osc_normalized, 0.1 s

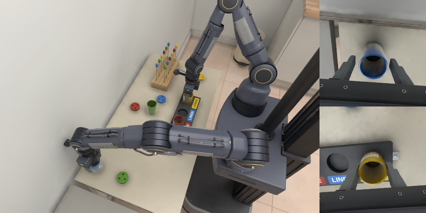R 360 -162 72, 0 0 -100, 0 -100 0, 53. L 650 365 63, 1 0 -100, 0 -100 0, 70. Base. Camera 252 635 1023, 19 -56 -80, -94 -35 2

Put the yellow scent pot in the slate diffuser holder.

[0.000, 0.001, -0.003, -0.007, 0.003, 0.000, 0.11, 0.000, 0.000, 0.000, 0.000, 0.000, 0.000, -0.28, 0.000, 0.000, 0.000]
